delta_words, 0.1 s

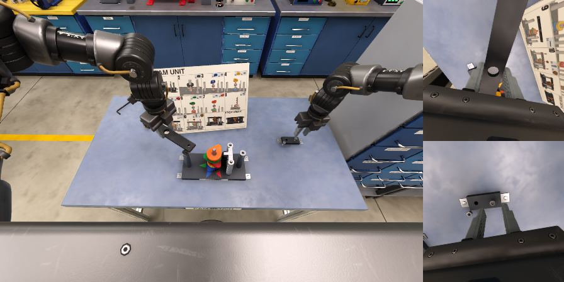R 404 602 428, 0 100 0, 100 0 9, 31. L -172 498 365, 0 100 1, 56 0 83, 36. Base. Head 0 57. Camera 1522, 0 84 54, 100 0 0

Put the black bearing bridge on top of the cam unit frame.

R right 0 L right 55 up 14 near 22 tipnear 1 ccw 10 close 13 B500500500 E500500
